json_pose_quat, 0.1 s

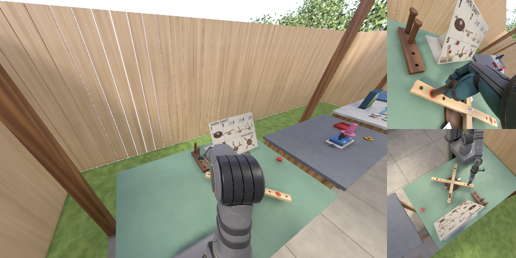R 417 -218 133, 0 0 -100, 50 -87 0, 10, tips 12 27 104, 18 50 105, 3 51 104. Base. Camera 20 120 727, 75 -36 -55, -44 -90 0
{"arm": {"position": [0.417, -0.218, 0.133], "rotation": [0.002, -0.966, -0.258, 0.000], "gripper": 0.010, "thumb": [0.012, 0.027, 0.104], "index": [0.018, 0.050, 0.105], "middle": [0.003, 0.051, 0.104]}, "base": [0.000, 0.000, 0.000]}

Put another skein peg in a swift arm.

{"arm": {"position": [0.417, -0.218, 0.135], "rotation": [0.003, -0.966, -0.259, 0.000], "thumb": [0.012, 0.026, 0.104], "index": [0.018, 0.051, 0.105], "middle": [0.003, 0.052, 0.104]}}
